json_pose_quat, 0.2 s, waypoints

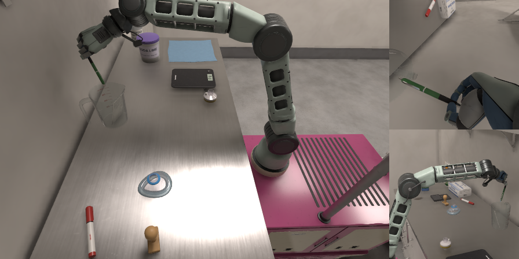R 1009 -92 282, 74 -28 -61, 37 93 3, 0, tips 15 29 90, 16 45 92, 5 37 55, -9 35 48, -18 35 44. Camera 695 560 619, -5 -69 -72, -100 4 3
{"arm": {"position": [1.009, -0.092, 0.282], "rotation": [0.436, 0.175, 0.880, -0.070], "gripper": 0.000, "thumb": [0.015, 0.029, 0.090], "index": [0.016, 0.045, 0.092], "middle": [0.005, 0.037, 0.055], "ring": [-0.009, 0.035, 0.048], "little": [-0.018, 0.035, 0.044]}}

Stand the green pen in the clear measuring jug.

{"arm": {"position": [1.011, -0.094, 0.236], "rotation": [0.468, 0.171, 0.863, -0.077], "thumb": [0.016, 0.033, 0.088], "index": [0.016, 0.041, 0.090], "little": [-0.018, 0.035, 0.043]}}
